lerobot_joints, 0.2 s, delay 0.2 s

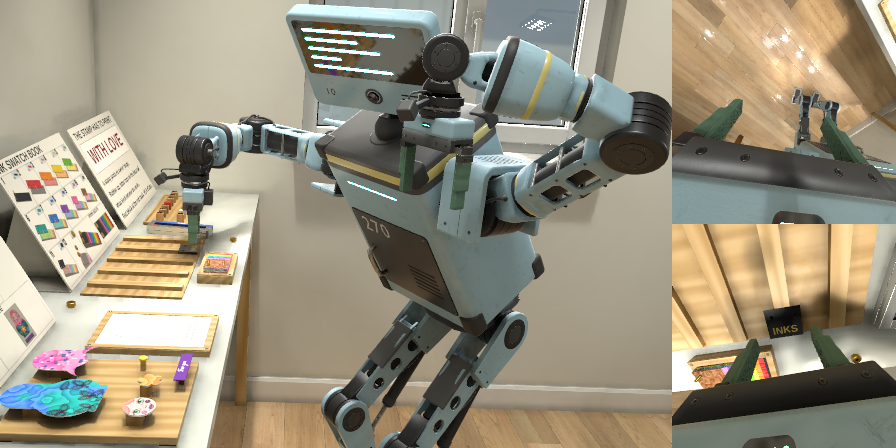R joints 131 83 -99 123 -89 89 67, 403 -405 858, 0 1 -100, -47 -89 -1, 71. L joints 33 122 37 117 -43 103 -137, 327 338 1135, 0 0 -100, 0 -100 0, 110. Torso joints 328. Base. Camera 1059 1113 1378, -56 -78 -28, -82 56 7
{"right_j1.pos": 131.4, "right_j2.pos": 83.0, "right_j3.pos": -98.6, "right_j4.pos": 122.6, "right_j5.pos": -88.6, "right_j6.pos": 89.4, "right_j7.pos": 67.2, "right_grip.pos": 65, "left_j1.pos": 33.3, "left_j2.pos": 121.8, "left_j3.pos": 36.8, "left_j4.pos": 116.9, "left_j5.pos": -43.4, "left_j6.pos": 103.0, "left_j7.pos": -136.8, "left_grip.pos": 100, "t1.pos": 328.0, "forward.pos": 0.0, "left.pos": 0.0, "turn_left.pos": 0.0}

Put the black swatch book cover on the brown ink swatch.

{"right_j1.pos": 130.3, "right_j2.pos": 83.3, "right_j3.pos": -99.0, "right_j4.pos": 123.0, "right_j5.pos": -90.0, "right_j6.pos": 88.3, "right_j7.pos": 70.6, "right_grip.pos": 61, "left_j1.pos": 33.3, "left_j2.pos": 121.9, "left_j3.pos": 36.8, "left_j4.pos": 116.9, "left_j5.pos": -43.4, "left_j6.pos": 103.0, "left_j7.pos": -136.8, "left_grip.pos": 100, "t1.pos": 328.1, "forward.pos": 0.0, "left.pos": 0.0, "turn_left.pos": 0.0}
